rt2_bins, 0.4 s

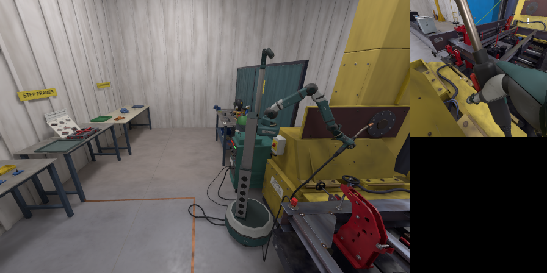R 701 -3 1223, 37 48 -79, 70 -71 -10, 15, tips 16 25 128, 29 69 124, 5 40 104. Base. Camera -59 -1537 1804, -29 88 -37, 95 31 0

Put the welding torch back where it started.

0 126 127 125 127 129 128 255 128 128 128 128 128 128 128 128 128 128 128 128
